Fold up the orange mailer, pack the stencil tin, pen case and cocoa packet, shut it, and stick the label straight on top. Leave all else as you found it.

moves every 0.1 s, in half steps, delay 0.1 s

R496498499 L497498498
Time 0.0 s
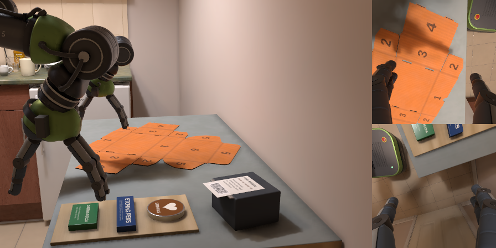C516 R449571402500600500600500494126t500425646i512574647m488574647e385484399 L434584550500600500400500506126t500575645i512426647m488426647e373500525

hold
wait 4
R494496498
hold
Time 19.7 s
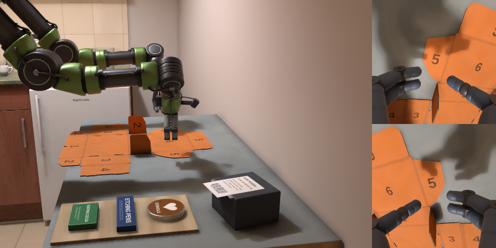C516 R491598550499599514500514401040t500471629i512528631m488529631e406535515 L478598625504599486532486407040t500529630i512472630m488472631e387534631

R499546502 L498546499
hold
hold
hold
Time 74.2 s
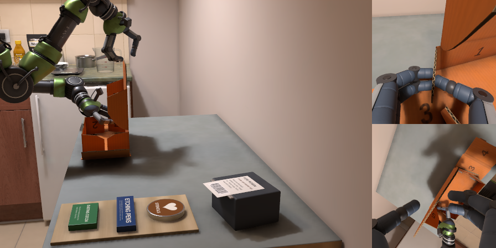C516 R452537579525597505433521429044t500469630i512530631m488530631e376549529 L433602616585551488484504401000t500507628i512492630m488493630e310554611

R496544495499500504500t500501500i500499500m500499500 L498512496
R496586492499500509500t500503500i500497500m500497500
R503612490498502513500t500504498i500497499m500497499
R516604495498502513500t500503500i500497500m500497500 L498512496
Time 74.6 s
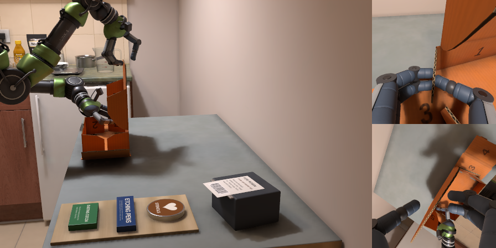C516 R451545578522597505433519429041t500470630i512528631m488528631e372551526 L433602616585551488484504401000t500507628i512492630m488493630e310554611

R546578504t500503499i500498499m500498499
R573554512t500508497i500494498m500494498
R593542518502500494500t500513494i500491497m500491497
R599544520503498485500t500514494i500489497m500489497
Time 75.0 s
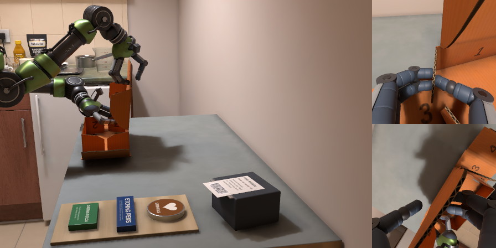C516 R459558579518598503431515429031t500476627i512525629m488524629e376550526 L434602616585551488484504401000t500507628i512492630m488493630e310554611

R586552518504498481500t500510495i500491498m500491497
R571556515504500481500t500506497i500492498
R557558510504500481500t500504499
R553564509505500479500t500508498i500488498m500494499
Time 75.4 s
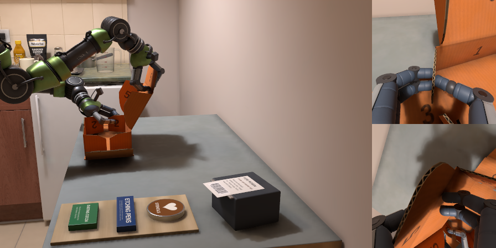C516 R474565582526596505433522429015t500485624i512520627m488514626e379548527 L434602616585551488484504401000t500507628i512492630m488493630e310554611

R553586509505498476500
R553608509506498472500t500510496i500488497m500495499
R540624507506498472500t500511495i500487496m500496499 Lt500488494i500512494m500515489
R525626503506498475500
